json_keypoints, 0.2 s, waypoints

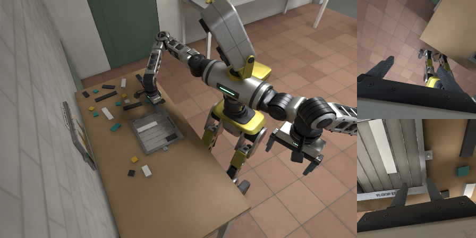R 252 -377 65, 0 1 -100, -23 -97 -1, 46. L 301 349 377, 0 0 -100, 0 -100 0, 110. Base. Camera 757 368 975, -44 -48 -75, -69 72 -5
{"right": {"points": [251.7, -378.2, 185.0, 259.2, -345.3, 65.2, 244.3, -409.3, 64.8]}, "left": {"points": [300.5, 349.4, 497.1, 300.7, 284.1, 377.2, 300.4, 414.1, 376.9]}, "base": [0.0, 0.0, 0.000]}

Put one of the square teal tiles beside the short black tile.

{"right": {"points": [231.0, -437.9, 182.8, 237.6, -405.3, 62.9, 225.0, -469.8, 62.7]}, "left": {"points": [300.6, 349.3, 497.0, 300.8, 284.1, 377.1, 300.5, 414.1, 376.9]}}
